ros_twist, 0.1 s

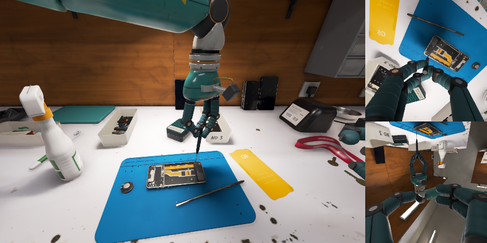R 338 -223 932, 50 87 0, -87 50 -1, 33, tips 0 -26 130, 12 25 131, -12 24 131. L 486 -46 863, 0 1 -100, -56 83 0, 0, tips 0 9 145, 12 -7 147, -12 3 143. Base. Head -1 29. Camera 199 -1 1047, 88 -1 -48, -1 -100 0

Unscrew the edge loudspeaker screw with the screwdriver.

right_twist: {linear: {x: 0.000, y: 0.000, z: 0.000}, angular: {x: 0.00, y: 0.00, z: 0.00}}
right_gripper: {position: 0.034}
right_thumb: {thumb_x: 0.000, thumb_y: 0.000, thumb_z: 0.000}
right_index: {index_x: 0.000, index_y: 0.000, index_z: 0.000}
right_middle: {middle_x: 0.000, middle_y: 0.000, middle_z: 0.000}
left_twist: {linear: {x: 0.010, y: 0.016, z: 0.001}, angular: {x: 0.00, y: 0.00, z: 1.15}}
left_gripper: {position: 0.000}
left_thumb: {thumb_x: 0.000, thumb_y: 0.000, thumb_z: 0.000}
left_index: {index_x: 0.000, index_y: 0.000, index_z: 0.000}
left_middle: {middle_x: 0.000, middle_y: 0.000, middle_z: 0.000}
cmd_vel: {linear: {x: 0.000, y: 0.000}, angular: {z: 0.00}}
head: {pan: 0.00, tilt: 0.00}
